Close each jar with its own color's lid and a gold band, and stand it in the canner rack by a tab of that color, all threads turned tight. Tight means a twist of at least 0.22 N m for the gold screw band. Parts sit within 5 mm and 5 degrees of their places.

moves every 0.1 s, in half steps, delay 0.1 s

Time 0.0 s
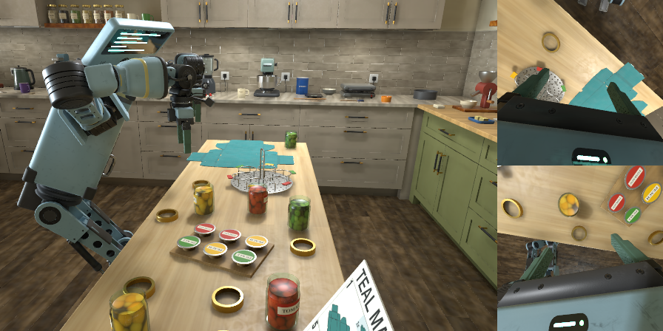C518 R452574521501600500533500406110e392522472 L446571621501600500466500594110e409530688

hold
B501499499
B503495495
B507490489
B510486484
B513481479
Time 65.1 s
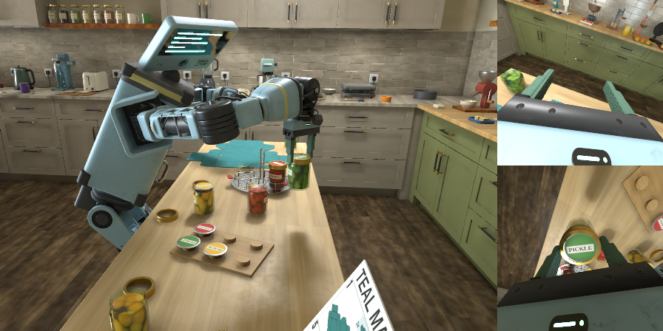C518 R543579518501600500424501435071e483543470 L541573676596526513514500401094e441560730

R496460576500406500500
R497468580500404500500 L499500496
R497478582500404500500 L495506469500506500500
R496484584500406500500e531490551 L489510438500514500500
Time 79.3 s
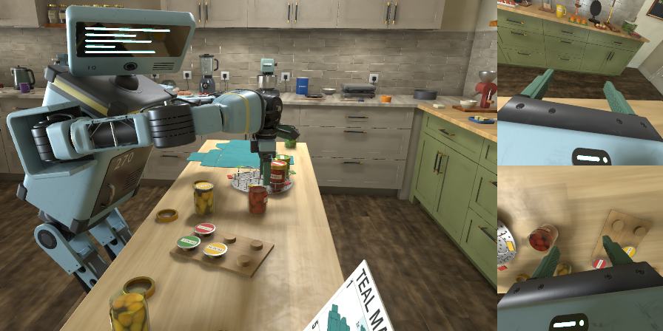C518 R515592502501600500507500400081e459541450 L545573567594526477476500403095e471560653

B492477476
B494481480
B495485484
B497489489
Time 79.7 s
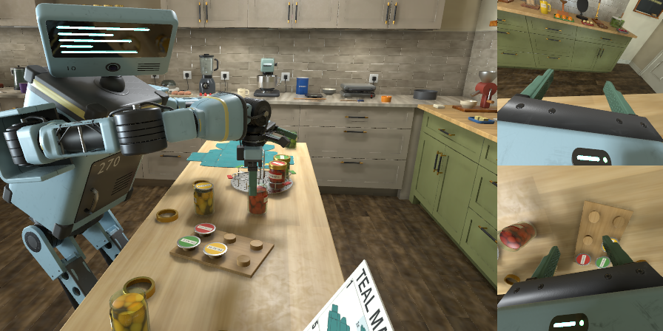C518 R505592482501600500498500400081e446541435 L540573543592526469468500405095e473560637

B498494494
hold
hold
hold
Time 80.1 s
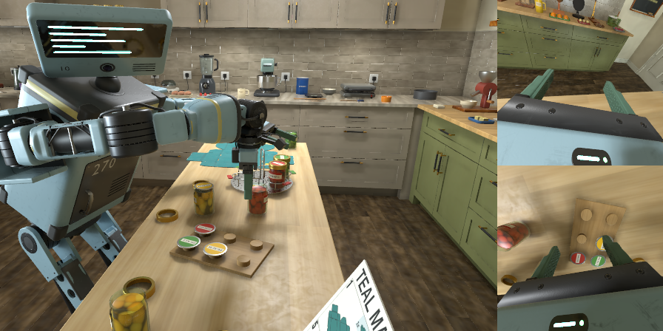C518 R503593478501600500497500400081e442541431 L539573539591526468467500406095e474560632

hold
hold
R483510487500496500500
R464522475500492500500
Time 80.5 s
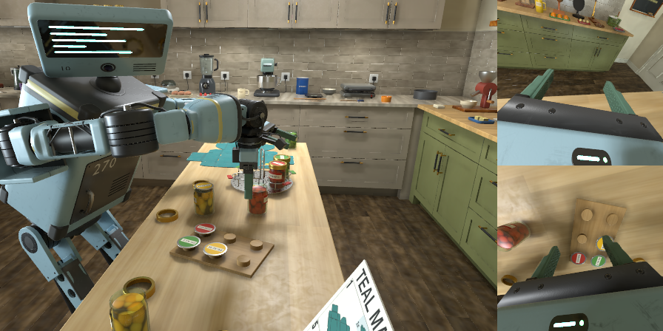C518 R503593478501600500497500400081e442541431 L539573539591526468467500406095e474560633

R447534459500480500500
R436542450500466500500
R430552448502460501500
R434558454502460501500e455524433
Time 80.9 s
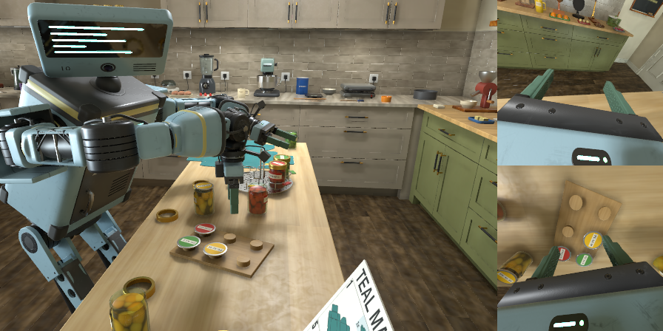C518 R491601468501600500516500401081e436544418 L539573539591526468467500406095e473560632

R448560464499466502500
R466556475499474502500
R483544487500484500500
R495528494
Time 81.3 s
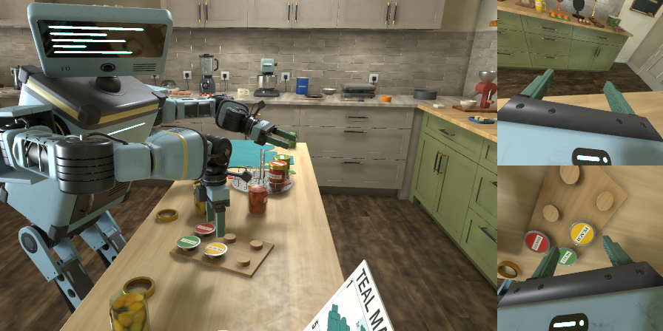C518 R481612461501600500537500407081e428550406 L539573539591526468467500406095e473560632

R500514500500498500500
hold
hold
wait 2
R502516499
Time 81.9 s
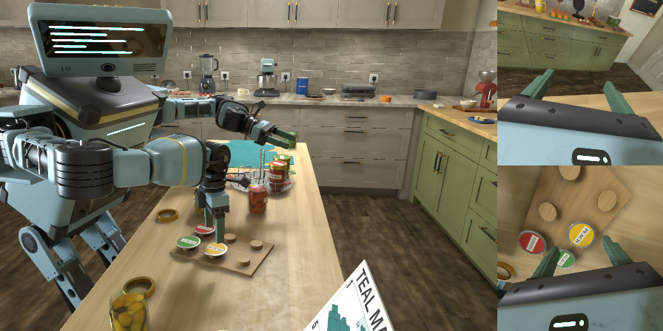C518 R481616461501600500540500409081e428553405 L539573539591526468467500406095e474560632

R503534497
R503546497
R501548498
R500536500e505512506
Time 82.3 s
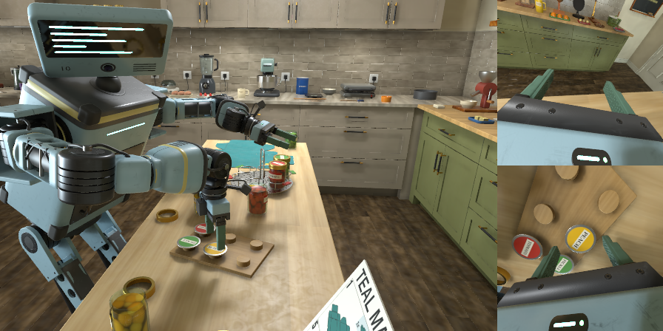C518 R481622460501600500540500408081e428556406 L539573539591526468467500406095e474560632

R500522500500500500480
hold
R500504500
hold
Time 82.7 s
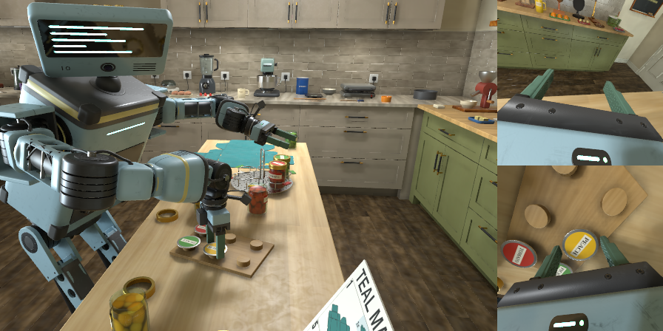C518 R481628460501600500540500409073e429558406 L539573539591526468467500406095e474560632

hold
hold
R499470498500496500500
R497436495500490500500
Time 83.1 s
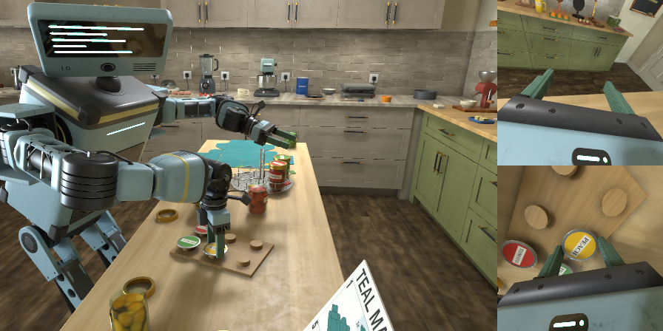C518 R481628460501600500541500409065e429558406 L539573539591526468467500406095e473560632

R492406483500480500500
R486394471500472500500e472446475
R474398446498470499500e456446464
R463412427498470501500e439456453
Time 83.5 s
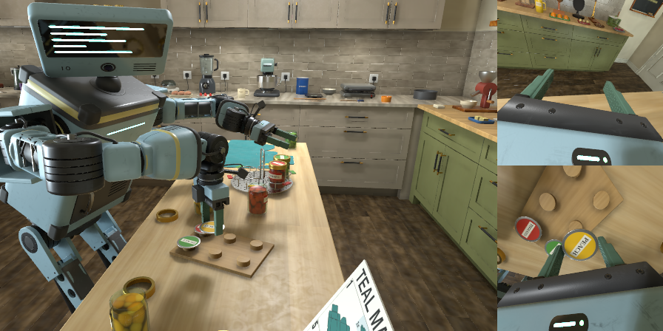C518 R479607455502600501555500417065e425549402 L539573539591526468467500406095e474560632

R453436411499470502500
R448460399499468502500
R446480392499468502500
R444492392500470500500
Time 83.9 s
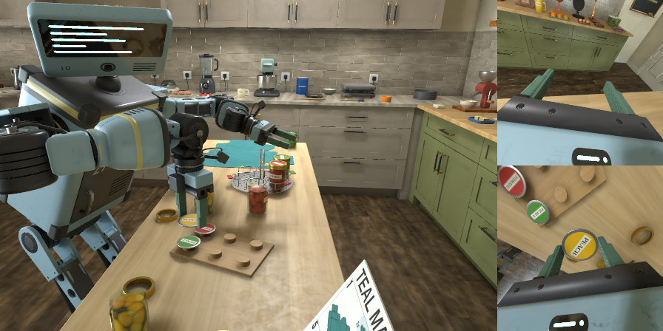C518 R469594435501600500574499432065e409544391 L539573539591526468467500406095e473560632

R443498389500470500500e400510456
R444500392499470502500e407508468
R448500399499470502500e418510476
R455502412498474499500
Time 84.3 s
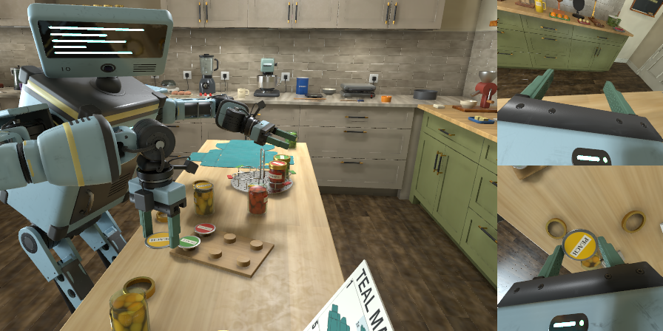C518 R458594414501600501586500448065e388546381 L539573539591526468467500406095e474561632

R468506438498484499500
R482504463498492499500
R492504483499496502500
hold
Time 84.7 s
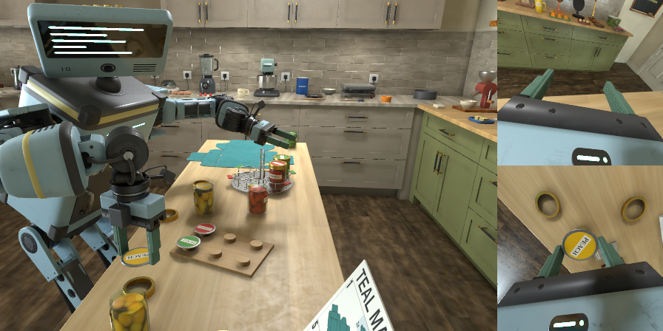C518 R450595399501600500592499461065e376549379 L539573539591526468467500406095e474561632

R502500501500500500500
hold
hold
R492512483
R485528466
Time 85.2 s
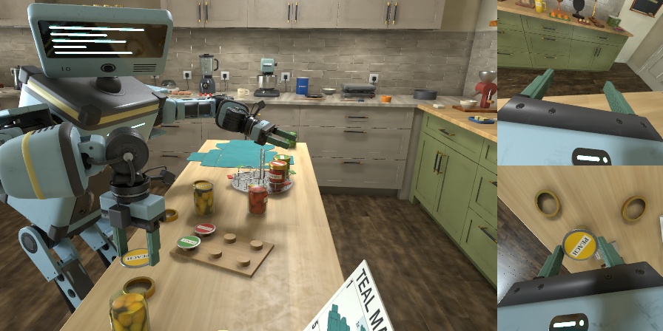C518 R450595399501600500592499461065e376549378 L539573539591526468467500406095e474561632

R483546459
R485558464
R492550479
R496536493
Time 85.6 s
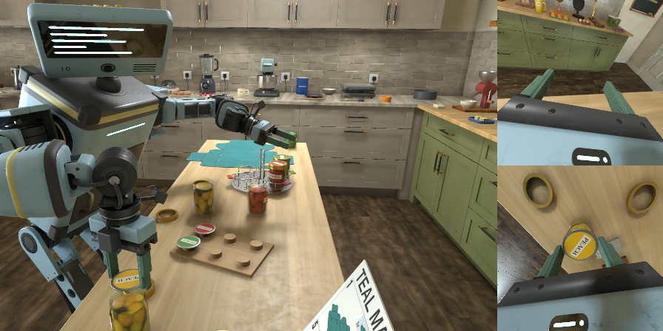C518 R447604391501600500592499461065e371552378 L539573539591526468467500406095e474561632

R500524500
R499516502500500500515
R499508502
hold
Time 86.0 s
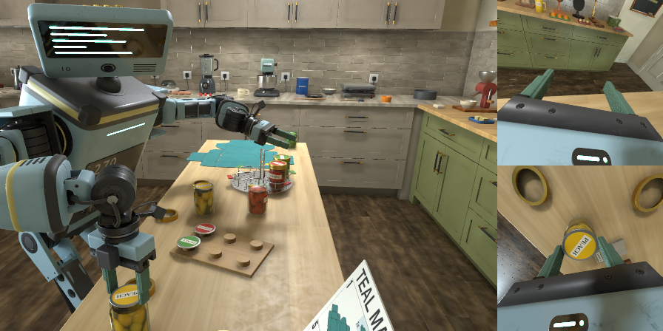C518 R446610390501600500592499461070e370554378 L539573539591526468467500406095e474561632

hold
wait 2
R507480498500498500500
R520462496500494500507e520482502
R550466494500484500500
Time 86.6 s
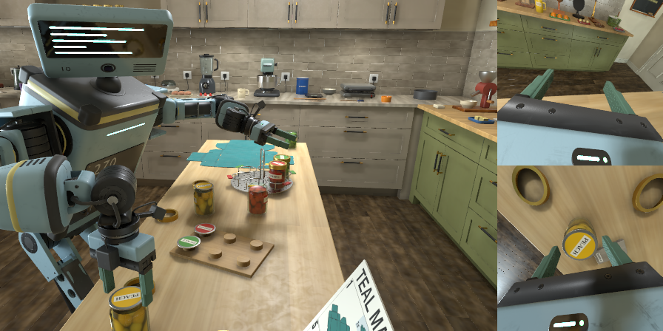C518 R447609390501600500592499461080e371554378 L539573539591526468467500406095e474561632

R579480488500474500500
R598492485500468500500
R607498484498466499500
R610502482498464499500e606490536
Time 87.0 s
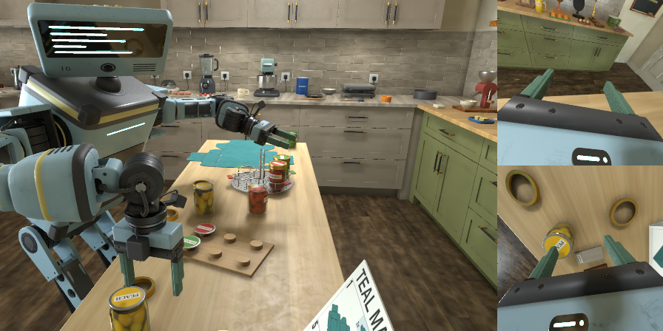C518 R459603388501600501597499475087e386551380 L539573539591526468467500406095e474560632

R605506483498466499500
R590524485499468498500
R570548487499470498500
R545566490498472499500
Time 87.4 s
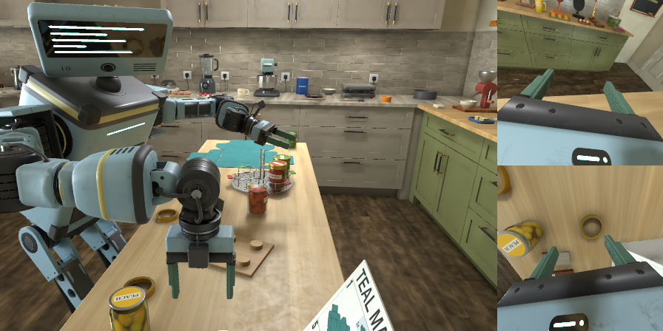C518 R485605385501600501600499504087e408551389 L539573539591526468467500406095e474560632

R524574497498476499500
R509560498498486499500
R502536499500494500500
R501516498501498498500
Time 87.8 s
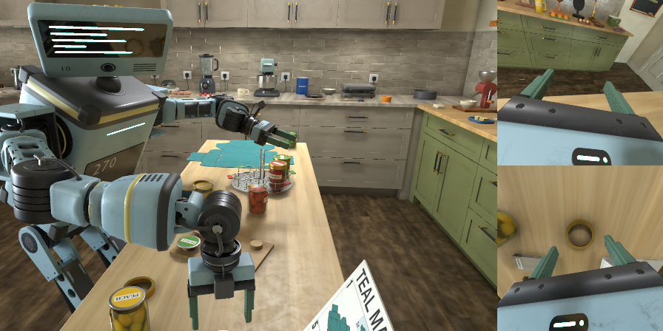C518 R491619383500600500598500521087e415558394 L539573539591526468467500406095e474560632

R498506499
hold
hold
hold
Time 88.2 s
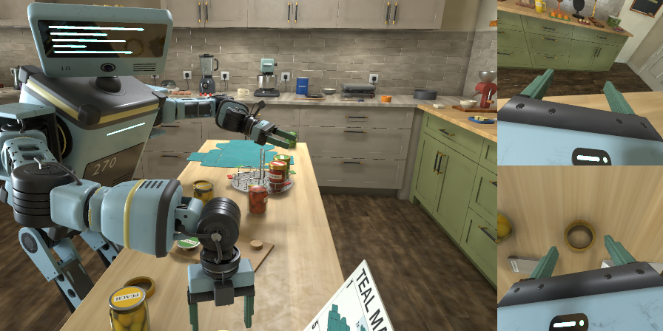C518 R491621383501600500598499522087e415559394 L539573539591526468467500406095e474560632

R500516500
R500536500
R500550500
R500550500e507516506
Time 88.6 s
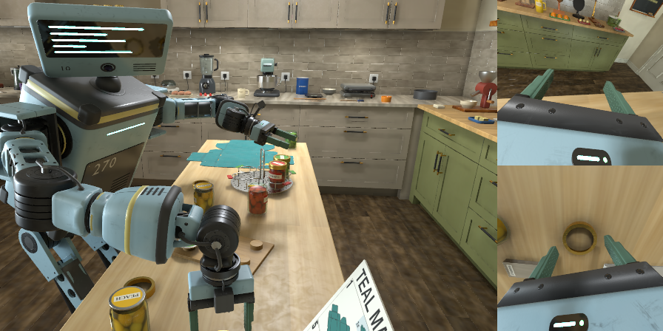C518 R491627383501600500598499522087e415561394 L539573539591526468467500406095e474560632

R500538500
R500522500500500500471
R500510500
R500502500
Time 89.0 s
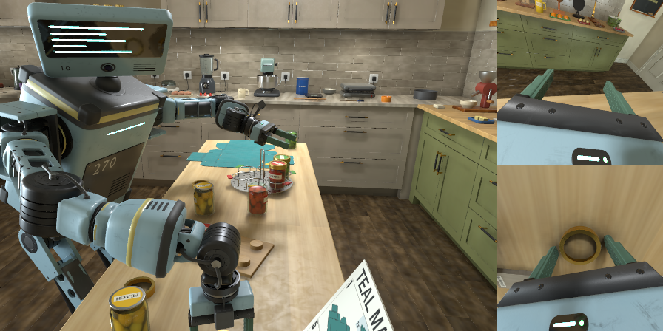C518 R491634383501600500598499521080e416564395 L539573539591526468467500406095e474560632

hold
hold
hold
R500474500500492500500
R498444499500482500500
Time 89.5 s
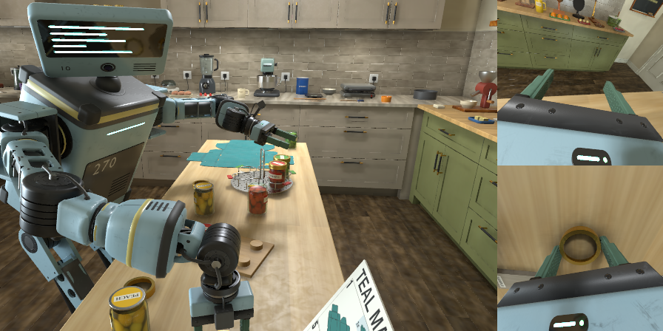C518 R491634383501600500598499522072e416565395 L539573539591526468467500406095e474560632

R489416501498468499500
R478404504500454500500
R459402505500448500500e455452470
R439414509499446502500e437456465
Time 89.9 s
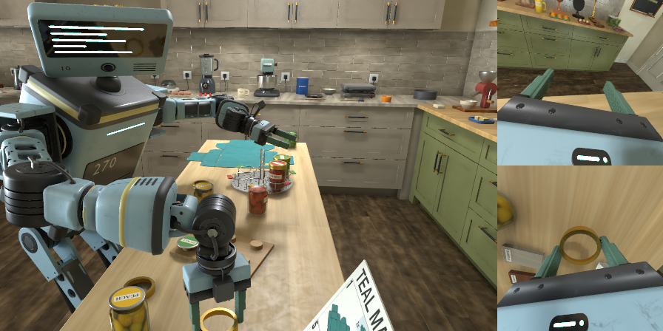C518 R489617383502600500590499544072e412557391 L539573539591526468467500406095e474560632

R417438513499446502500e416470460
R399464516501446502500
R393482516502446501500
R391498516501446502500
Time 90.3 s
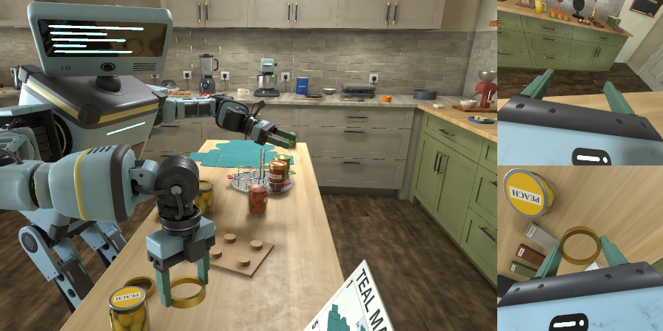C518 R472603386502600499565500576072e394550383 L539573539591526468467500406095e473560633

R402502515501452502500
R417504513501460502500
R443508510502474501500
R469510505502486501500
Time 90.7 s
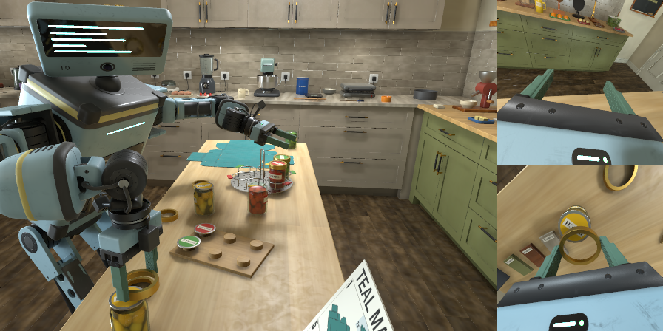C518 R452603389501600499536500593072e374552378 L539573539591526468467500406095e473560633

R487508502
hold
hold
hold
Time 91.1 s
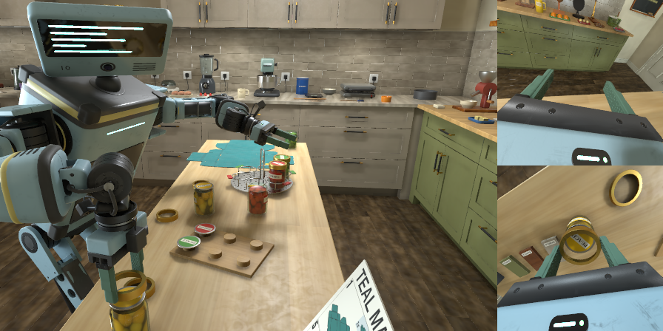C518 R446604390501600500527499596072e370553378 L539573539591526468467500406095e473560632

hold
R502510501
R500518500
R500522500
R500520500
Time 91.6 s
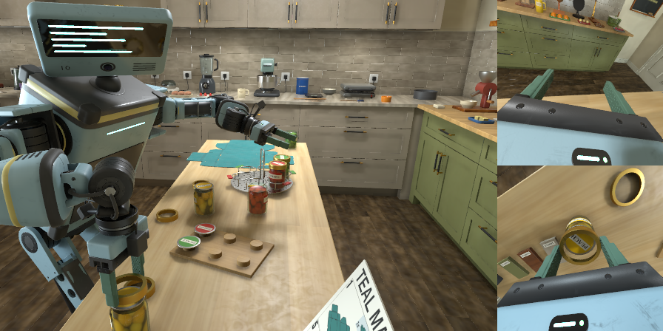C518 R446607390501600500527500596072e370554378 L539573539591526468467500406095e473560632

R500516500
R500510500
R500506500
hold
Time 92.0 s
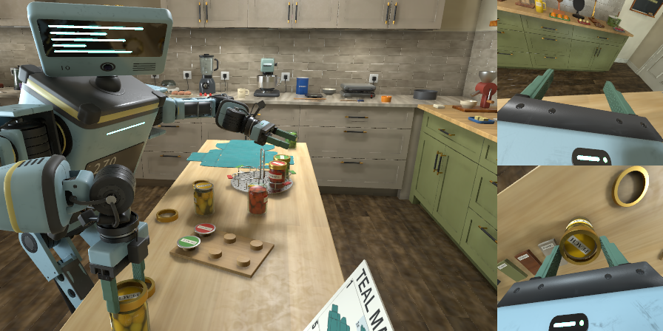C518 R446610390501600500527499596072e370555378 L539573539591526468467500406095e473560632

hold
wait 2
R500506500
R500510500500504500500e498494499
R500508500500526500500
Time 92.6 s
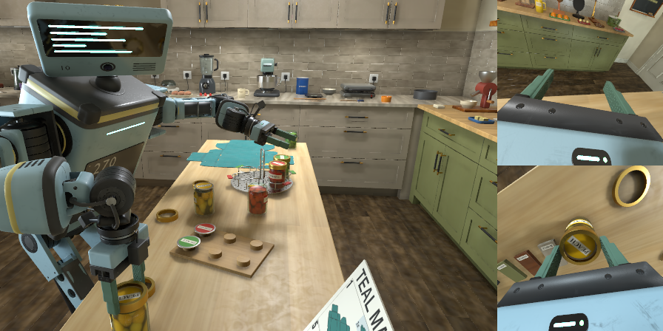C518 R446611390501600500528500596072e370555378 L539573539591526468467500406095e473560632

R500500500500552500500
R500500500500578500500
R500500500500598500500
R500502500502608501500
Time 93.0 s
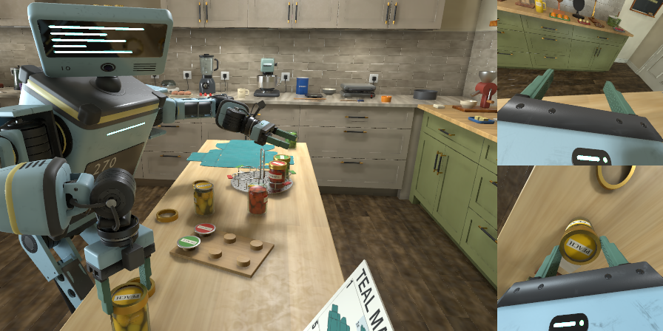C518 R446611390501600500560499580072e370555378 L539573539591526468467500406095e474560632

R502502501502610501500e500496500
R502502501502610501500
R500502500502610501500
R500502500502610501500
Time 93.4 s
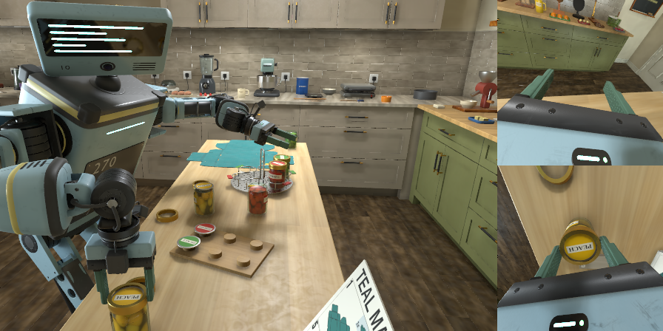C518 R447611390501600500600499499072e370554378 L539573539591526468467500406095e473560632

R500502500500610500500e500496500
R499502502500610500500
R500502500502610501500
R501502498502610501500
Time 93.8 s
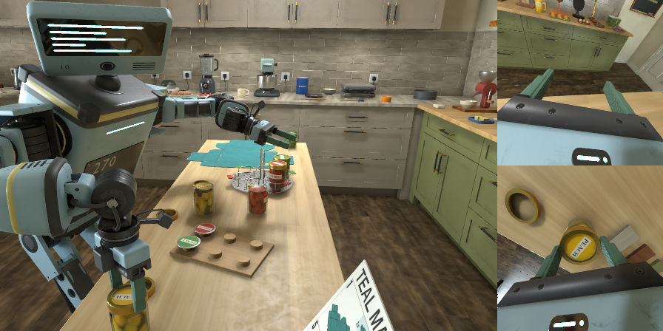C518 R446611390501600500567499425072e370554378 L539573539591526468467500406095e473560632

R500502500502610501500e498496499
R498502499502610501500
R498502499502610501500
R500502500502610501500
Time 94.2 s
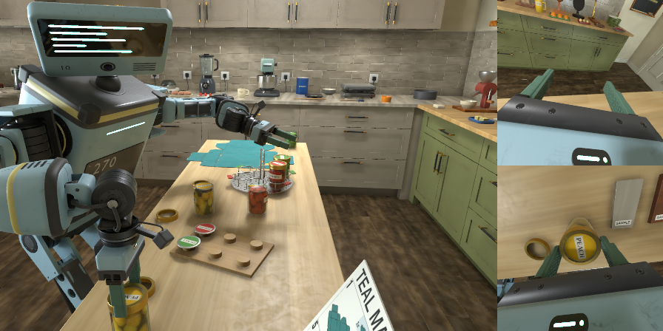C518 R447612389501600500489500401072e370554378 L539573539591526468467500406095e473560632

R500502500502610501500
R500502500502610501500e498496499
R498502501502610499500
R498502501502610499500
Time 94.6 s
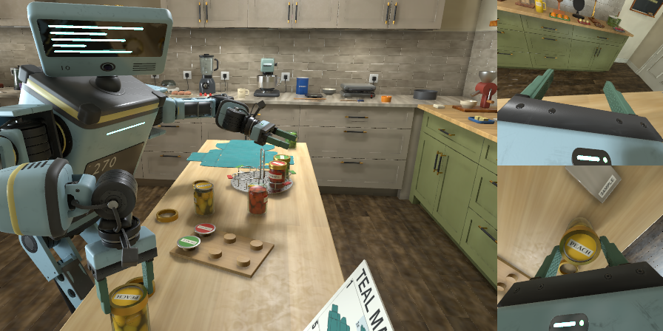C518 R447612389501600500419500441072e371554378 L539573539591526468467500406095e473560632

R500502500502610501500
R500502500502610501500e498496499
R499502502500610500500
R499502502501610498500
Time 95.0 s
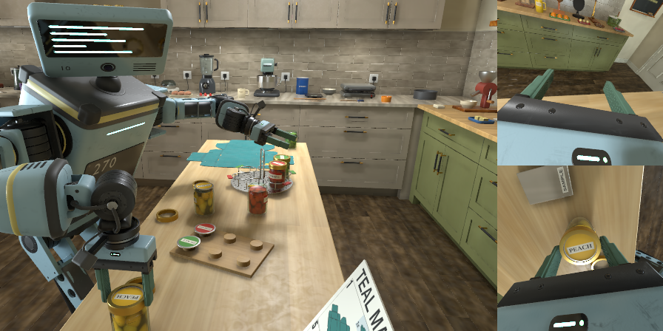C518 R446612389500600500402500521072e370554378 L539573539591526468467500406095e473560632

R499502502501604498500
R500502500500580500500
R500498500500548500500
R502474501500512500500e500486500
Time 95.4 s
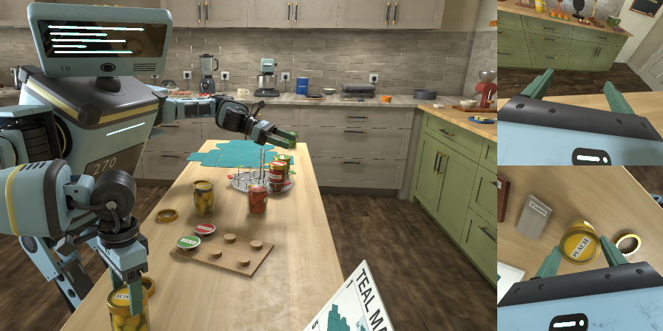C518 R446612389500600500437500577072e370555378 L539573539591526468467500406095e474560632

R504446501501480498500
R507422506499446498500
R509412511498420499500
R515410519500408500500
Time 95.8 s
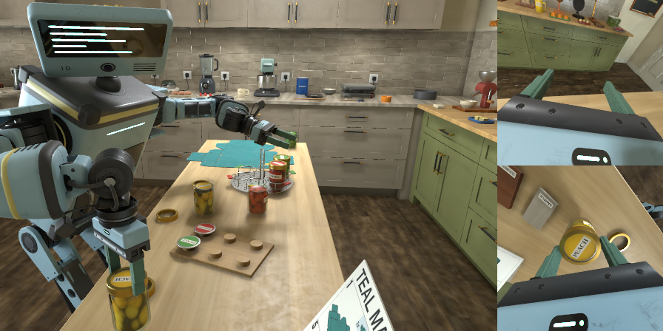C518 R447602390501600500425501566072e370552378 L539573539591526468467500406095e474560632

R519414527500406500500e532472503
R525420536498406499500e539466509
R533430545498406499500e551470511
R538440555500406500500e554472514
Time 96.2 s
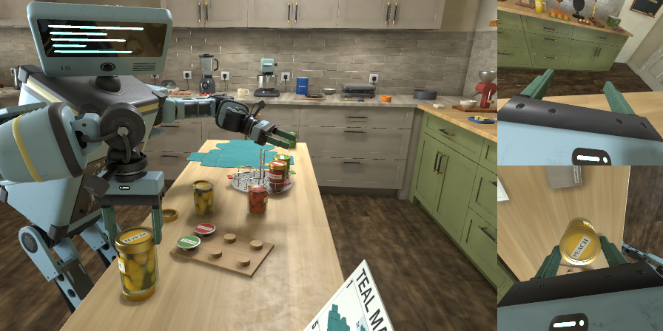C518 R451582397501600500400501492072e377546379 L539573539591526468467500406095e473560632

R543450561500406500500
R545460566500406500500
R548468570500406500500 L497500497
R550478571500406500500e567484528 L480504475500506500500
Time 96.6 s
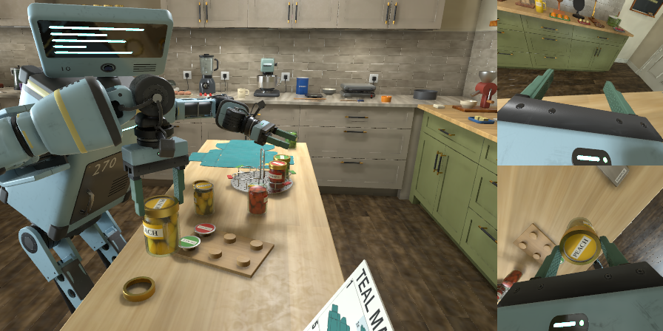C518 R461572411501600500430501428072e391540383 L539573539591526468467500406095e474560632

R550486571500406500500e568486532 L460510451500514500500
R549492573498406499500e568488537 L441516426500522500500
R549496573498406499500e567490541 L427520408500528500500
R551496574501406498500e560476545 L421516400498532499500
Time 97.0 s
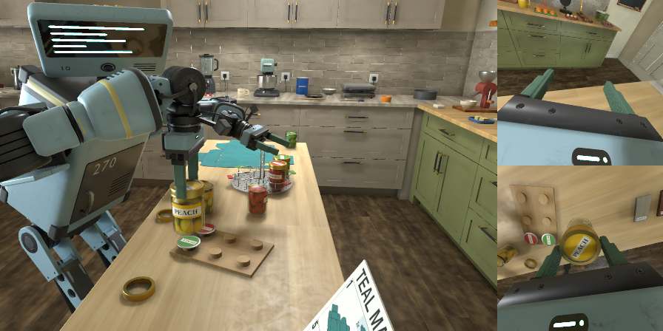C518 R470570425500600500486500401072e406538390 L531575529587526459458500409095e477562628

R551500574500406500500e559478549 L419520399500532500500
R551496574500406500500e560490551 L419518399500532500500
R551498574500406500500e563500556 L419518401500532500500
R549500573500406500500e562504560 L419520401500532500500
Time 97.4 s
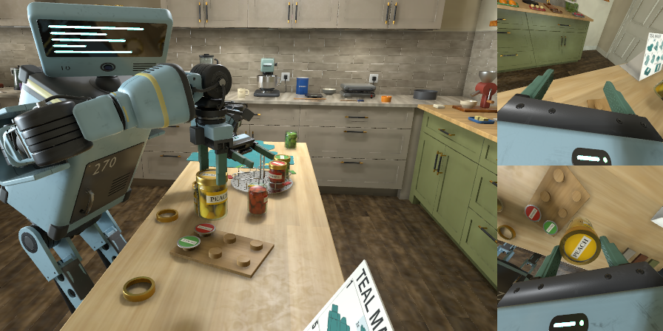C518 R483569443500600500562500422072e420534401 L512580504574526437435500424095e484565616

R549498573498408499500e553500561 L419520401500530500500
R545496567501416498500 L425516403500528500500
R539498559500426500500 L437518404500524500500
R529498542500448500500 L469512416500514500500
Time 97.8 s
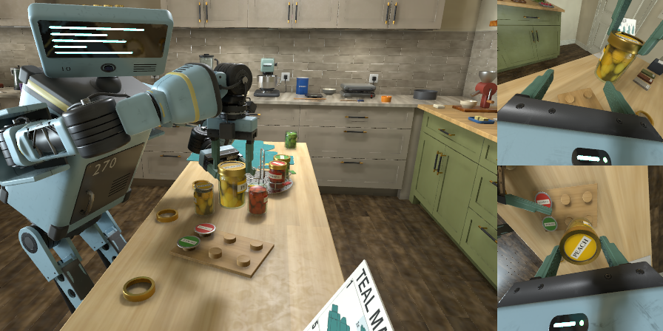C518 R494569459500600500597500477072e432535415 L495584482558526423420501440095e489570599

R517498526501470498500 L501506427
R507498511501486498500 L523502436
L534500441
L532500455
